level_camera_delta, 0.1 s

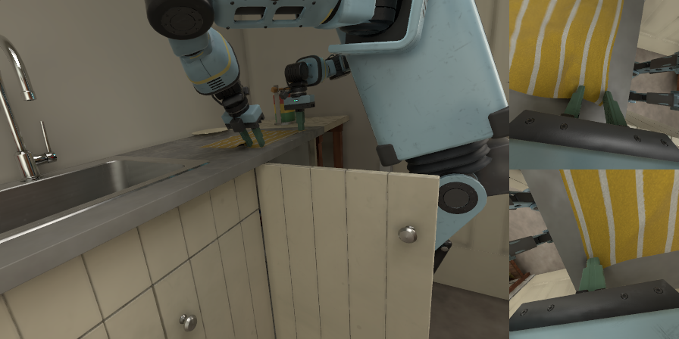R 170 140 1063, 1 100 -1, -81 1 58, 0. L -14 137 817, 28 86 42, 83 0 -55, 35. Base. Camera 1064, -3 26 96, 99 12 0

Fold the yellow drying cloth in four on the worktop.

R501502500500500500501 L504502497500500501503 B500500500
